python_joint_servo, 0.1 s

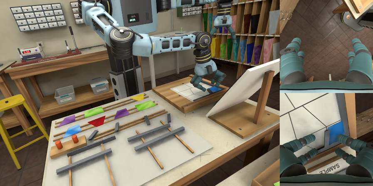R joints 57 7 -78 72 53 -74 9, 496 59 889, 14 18 -97, 57 79 23, 42, tips 19 -30 115, 19 28 114, -19 28 114, -19 -28 114. L joints 91 81 -95 120 -92 86 -111, 396 337 1040, 0 0 -100, -86 -51 0, 112, tips 19 66 131, 19 -66 131, -19 -66 131, -19 66 131. Torso joints 796. Base. Camera 818 -554 1211, -74 52 -43, 62 77 -13
right.servo_j([0.987, 0.118, -1.353, 1.263, 0.933, -1.288, 0.161])
right.gripper.move(0.042)
right.move_thumb(0.019, -0.030, 0.115)
right.move_index(0.019, 0.028, 0.114)
right.move_middle(-0.019, 0.028, 0.114)
right.move_ring(-0.019, -0.028, 0.114)
left.servo_j([1.580, 1.419, -1.654, 2.095, -1.608, 1.507, -1.934])
left.gripper.move(0.112)
left.move_thumb(0.019, 0.066, 0.131)
left.move_index(0.019, -0.066, 0.131)
left.move_middle(-0.019, -0.066, 0.131)
left.move_ring(-0.019, 0.066, 0.131)
torso.move(0.796)
base.move(0.000, 0.000, 0.000)

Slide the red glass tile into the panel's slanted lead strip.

right.servo_j([0.984, 0.337, -1.366, 1.516, 0.996, -1.322, -0.054])
right.gripper.move(0.053)
right.move_thumb(0.019, -0.035, 0.118)
right.move_index(0.019, 0.035, 0.118)
right.move_middle(-0.019, 0.035, 0.118)
right.move_ring(-0.019, -0.035, 0.118)
left.servo_j([1.581, 1.418, -1.654, 2.096, -1.609, 1.508, -1.932])
